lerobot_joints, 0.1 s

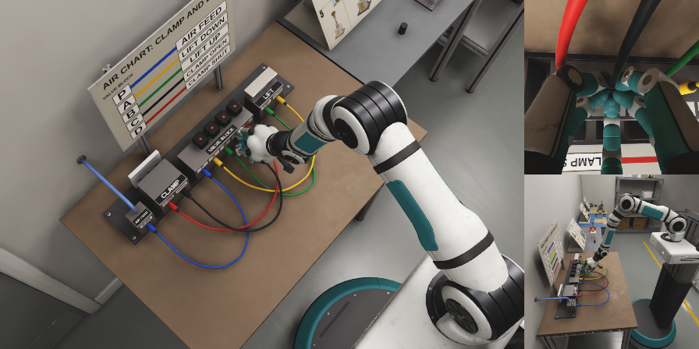R joints 13 66 97 -28 -27 -24, 708 -90 906, 67 7 -74, 54 64 55, 8, tips 0 -15 147, 13 -2 146, 6 7 144, -7 10 146, -10 -4 145. Torso joints 892. Base. Camera 240 367 2264, 25 -28 -93, -75 -66 0
{"j1.pos": 12.6, "j2.pos": 65.8, "j3.pos": 97.4, "j4.pos": -27.9, "j5.pos": -26.9, "j6.pos": -24.3, "grip.pos": 5, "thumb_x.pos": 0.0, "thumb_y.pos": -14.7, "thumb_z.pos": 146.6, "index_x.pos": 13.3, "index_y.pos": -2.3, "index_z.pos": 146.1, "middle_x.pos": 5.9, "middle_y.pos": 7.0, "middle_z.pos": 143.7, "ring_x.pos": -6.9, "ring_y.pos": 10.1, "ring_z.pos": 145.7, "little_x.pos": -9.8, "little_y.pos": -4.3, "little_z.pos": 144.9, "t1.pos": 891.6, "forward.pos": 0.0, "left.pos": 0.0, "turn_left.pos": 0.0}

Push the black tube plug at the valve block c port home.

{"j1.pos": 12.3, "j2.pos": 66.4, "j3.pos": 95.5, "j4.pos": -28.7, "j5.pos": -25.9, "j6.pos": -23.2, "grip.pos": 0, "thumb_x.pos": 0.0, "thumb_y.pos": -1.3, "thumb_z.pos": 139.1, "index_x.pos": -4.4, "index_y.pos": 1.9, "index_z.pos": 135.1, "middle_x.pos": -2.3, "middle_y.pos": -2.8, "middle_z.pos": 136.0, "ring_x.pos": 3.7, "ring_y.pos": -4.5, "ring_z.pos": 134.5, "little_x.pos": 5.1, "little_y.pos": 1.5, "little_z.pos": 135.0, "t1.pos": 891.4, "forward.pos": 0.0, "left.pos": 0.0, "turn_left.pos": 0.0}
